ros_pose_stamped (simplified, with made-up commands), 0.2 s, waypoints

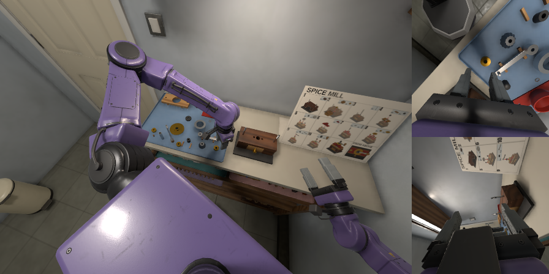R 490 -147 179, 67 74 0, 0 0 -100, 94. L 404 198 83, 0 -1 -100, 50 86 -1, 42. Base. Head 40 58. Camera 103 45 662, 41 34 -85, 64 -77 0
right_pose: {position: {x: 0.4896, y: -0.1466, z: 0.1787}, orientation: {x: -0.660, y: 0.254, z: -0.252, w: 0.660}}
right_gripper: {position: 0.0940}
left_pose: {position: {x: 0.4040, y: 0.1975, z: 0.0827}, orientation: {x: 0.260, y: 0.966, z: -0.003, w: 0.001}}
left_gripper: {position: 0.0416}
base: {forward: 0.0000, left: 0.0000, turn_left: 0.000}
head: {pan: 0.696, tilt: 1.011}

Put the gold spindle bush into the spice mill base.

right_pose: {position: {x: 0.4899, y: -0.1470, z: 0.1787}, orientation: {x: -0.660, y: 0.254, z: -0.252, w: 0.660}}
left_pose: {position: {x: 0.3937, y: 0.2147, z: 0.0746}, orientation: {x: 0.314, y: 0.949, z: -0.001, w: -0.002}}
base: {forward: 0.0000, left: 0.0000, turn_left: 0.001}
